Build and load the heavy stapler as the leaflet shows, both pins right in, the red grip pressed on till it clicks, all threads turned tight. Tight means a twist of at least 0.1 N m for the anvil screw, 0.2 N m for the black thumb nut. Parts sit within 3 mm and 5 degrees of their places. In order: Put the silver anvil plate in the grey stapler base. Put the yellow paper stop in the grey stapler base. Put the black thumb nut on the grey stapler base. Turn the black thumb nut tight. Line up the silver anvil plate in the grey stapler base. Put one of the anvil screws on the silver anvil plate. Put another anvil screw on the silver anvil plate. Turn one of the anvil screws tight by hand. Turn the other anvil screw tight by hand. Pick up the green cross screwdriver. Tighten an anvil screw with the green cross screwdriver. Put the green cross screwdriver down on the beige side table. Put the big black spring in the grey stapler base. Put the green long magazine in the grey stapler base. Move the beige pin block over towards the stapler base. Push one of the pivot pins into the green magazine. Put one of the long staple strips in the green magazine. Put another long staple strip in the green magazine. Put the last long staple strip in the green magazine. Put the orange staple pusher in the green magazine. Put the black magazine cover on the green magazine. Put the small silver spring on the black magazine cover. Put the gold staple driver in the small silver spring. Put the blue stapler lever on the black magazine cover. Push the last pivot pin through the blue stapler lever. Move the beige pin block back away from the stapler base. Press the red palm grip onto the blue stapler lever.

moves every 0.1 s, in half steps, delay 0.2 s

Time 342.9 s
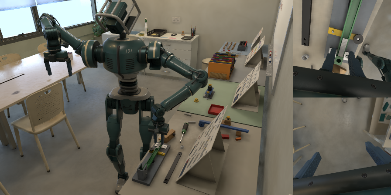C528 R379616544500600501598500481110e349557612 L509715521501600500407501536031e571631554

L548514617500442500500
L557512609500444500500
L566508601500442500500
L573506591500434500500
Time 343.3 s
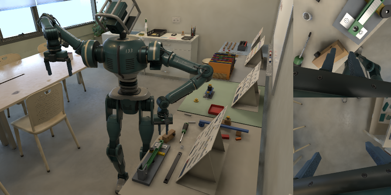C528 R379616544500600501598500481110e349557612 L518717545500600500400500496031e581628568

L578504584500426500500
L585502580500422500500
L592500578500422500500
L597498576500424500500e506424578
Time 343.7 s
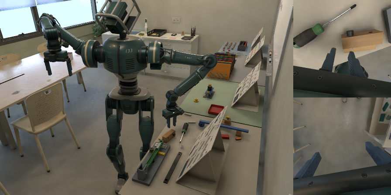C528 R379616544500600501598500481110e349557612 L534719566500600499414500449031e590617586

L602498575500424500500e499428575
L599498572500426500500
L593500568502432501500
L563516546500454500500
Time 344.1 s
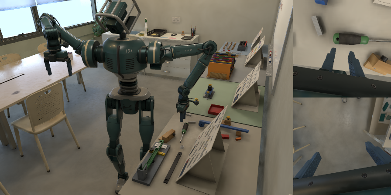C528 R379616544500600501598500481110e349557612 L555718583500600499457499410031e591600602

L532530523500476500500
L512522508
hold
hold
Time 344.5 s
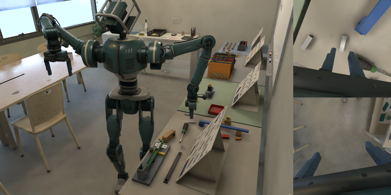C528 R379616544500600501598500481110e349557612 L570722593500600500493500400031e590595609

hold
hold
L501516496
L504530495
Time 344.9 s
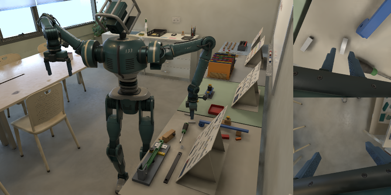C528 R379616544500600501598500481110e349557612 L570722594500600500493500400031e590596609

L504530495500502500500
L503524499
L502522501
L500520500
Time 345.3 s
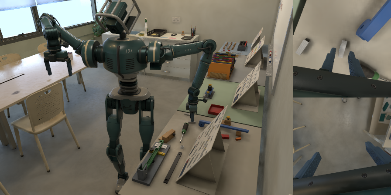C528 R379616544500600501598500481110e349557612 L571726593500600500493500400031e591601606

L500512500
hold
L500500500
L500500500501500498476
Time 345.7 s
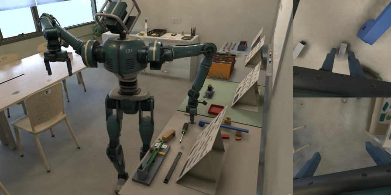C528 R379616544500600501598500481110e349557612 L571731593500600500492500400031e592604604

hold
hold
hold
hold
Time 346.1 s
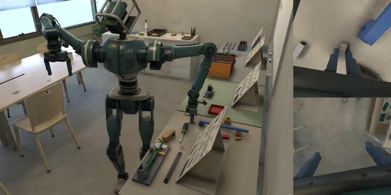C528 R379616544500600501598500481110e349557612 L571731593501600500492500400019e592605604

hold
L500500500500500500495
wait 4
L497474497500504500500
L492444491499508502500
L482416479500520500500
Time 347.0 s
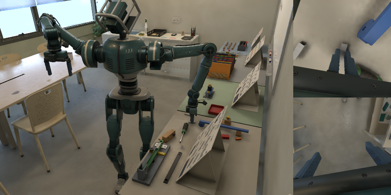C528 R379616544500600501598500481110e349557612 L571731593501600500492500400012e592605604

L470402463500530500500
L456412441500532500500
L444432425500534500500
L435454416500548500500
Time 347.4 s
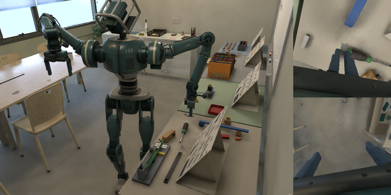C528 R379616544500600501598500481110e349557612 L567714588500600500478500402012e589590609

L430472412499564502500
L427484407499568502500
L424490404500564500500
L425494402500558500500
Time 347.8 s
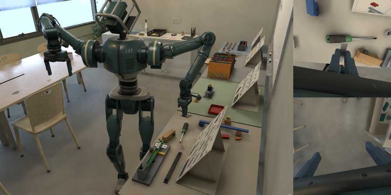C528 R379616544500600501598500481110e349557612 L552703568500600500440500420012e589590603

L425498402500556500500
L425500402498556499500
L425500402498556499500
L424502404497560501500
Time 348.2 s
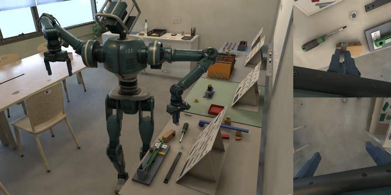C528 R379616544500600501598500481110e349557612 L535702546500600500411500455012e590610588

L424504404499566502500
L427506407500562500500
L430512410498554499500e431548421
L434526413498552499500
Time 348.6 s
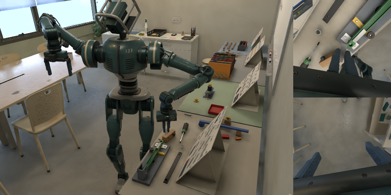C528 R379616544500600501598500481110e349557612 L518702525499600500400499500012e581631570

L441540422498552499500
L461550452497534501500
L484548478497514501500
L497530495
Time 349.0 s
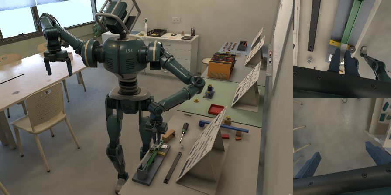C528 R379616544500600501598500481110e349557612 L504709507500600500407500537012e565641553

L502510501498502499500
hold
hold
hold
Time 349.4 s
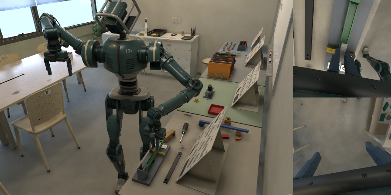C528 R379616544500600501598500481110e349557612 L503714506500600499409500541012e562644552

L500504500495500490500
L498506499490500480500
L496506499489500475500
L497506501489500475500
L499506502488500477500
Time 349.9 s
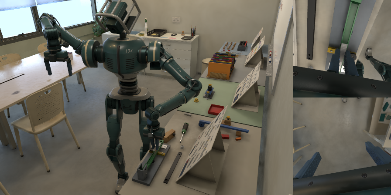C528 R379616544500600501598500481110e349557612 L503714506507600495409509541012e560645551

L500506500492500487500
L500508500497500495500
L500510500
L500510500
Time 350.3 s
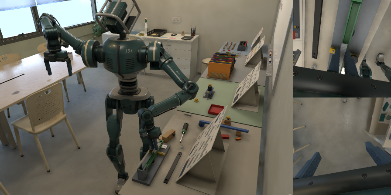C528 R379616544500600501598500481110e349557612 L503716506522597488412525540012e555647548

L497508501503500505500
L495506503503500509500
L499504502506500513500
L502504501508500515500
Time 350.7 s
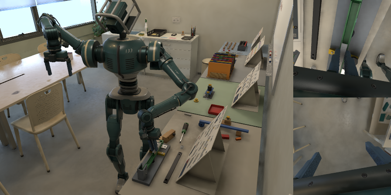C528 R379616544500600501598500481110e349557612 L502718506522597489412524540012e555648548

L503502499506500515500
L503502499506500515500
L501502498506500513500
L501504498506500513500
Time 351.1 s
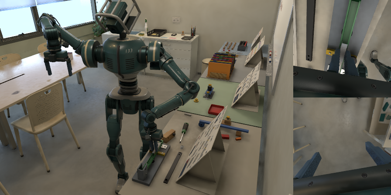C528 R379616544500600501598500481110e349557612 L503719506512599493410513541012e558647550

L503504499505500512500
L502502501503500509500
L503502505503500505500
L502502507
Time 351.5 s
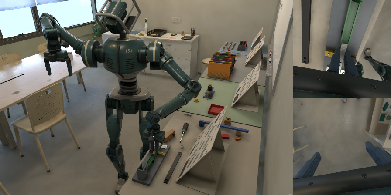C528 R379616544500600501598500481110e349557612 L503719506503600497409504541012e560646552

L501502504
hold
hold
L500500500500500500510
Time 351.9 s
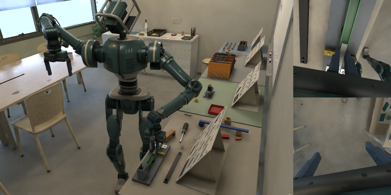C528 R379616544500600501598500481110e349557612 L503720507499600498409500541012e561646553

hold
hold
hold
hold
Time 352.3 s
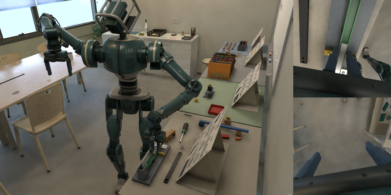C528 R379616544500600501598500481110e349557612 L503720507499600498409500541022e561646553

hold
L506474508502498501509
L515450520503492503500
L533446548509478511500
L553456583520466517500
L565460599524460518500
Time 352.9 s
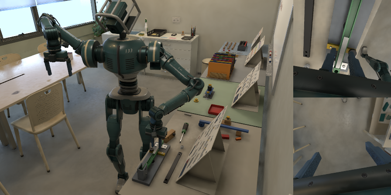C528 R379616544500600501598500481110e349557612 L505714509498600499408499538031e564644554

L566460601525456519500
L564458601528456518500
L564458601529458516500
L566458601531460514500
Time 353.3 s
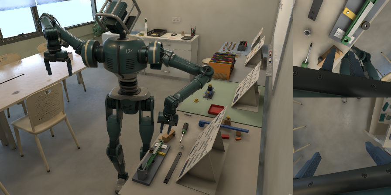C528 R380616544500600501598500481110e349557612 L518705528483598512402482509031e581631570

L566460601534460513500
L566464601536458512500
L565470605539458510500e500412565
L562478606544458508500
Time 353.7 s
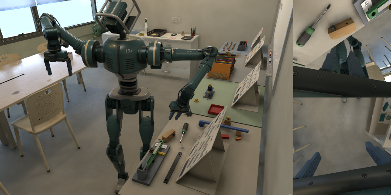C528 R379616544500600501598500481110e349557612 L532696551467591526407474474031e590608588

L560490608541460505500
L560508608522468490500
L558524605502476475500
L553542601491478470500
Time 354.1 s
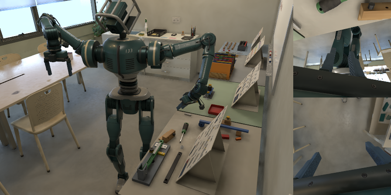C528 R379616544500600501598500481110e349557612 L546691574452579538422482440031e589591600

L548556598487480468500e488470517
L543564594487480468500
L540570591487478468500
L538570590487478470500
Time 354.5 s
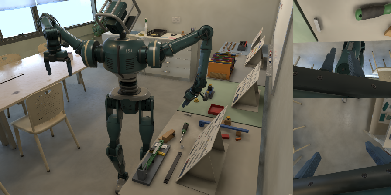C528 R379616544500600501598500481110e349557612 L558700597463589528432494427031e585580606

L535566581487480475500
L527558553490488484500
L515548526494494492500
L508528507
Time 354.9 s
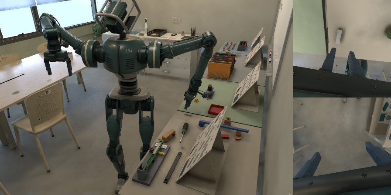C528 R379616544500600501598500481110e349556612 L565717618480597513446500416031e588588597

L503508503501500498500
hold
hold
L495502496502500507500
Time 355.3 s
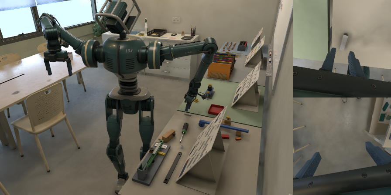C528 R379616544500600501598500481110e349556612 L567722620482598511447500415031e590597593

L497506497505500510500
L509508497506500506500e500504506
L511506497506500506500e498510474
L504506501507500511500e497514457
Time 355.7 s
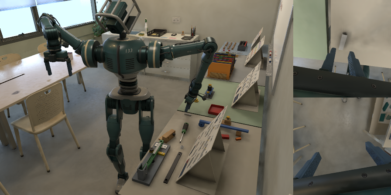C528 R379616544500600501598500481110e349556612 L567723620478597513447499415031e590597596

L497506501507500511500
L497506501507500511500
L498512499506500513500
L498518499508500513500
